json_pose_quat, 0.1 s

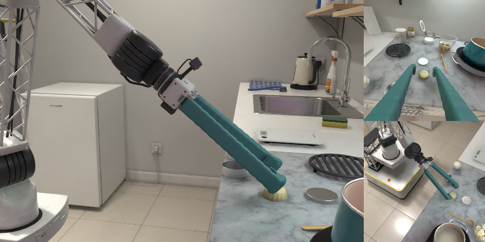R 981 -304 60, 78 0 -63, 0 -100 0, 83. Camera 913 -1104 374, -17 95 -24, 98 18 1
{"arm": {"position": [0.981, -0.304, 0.060], "rotation": [0.001, 0.902, -0.002, 0.431], "gripper": 0.083}}

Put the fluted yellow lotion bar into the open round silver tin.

{"arm": {"position": [0.988, -0.304, 0.043], "rotation": [0.001, 0.902, -0.001, 0.432], "gripper": 0.069}}
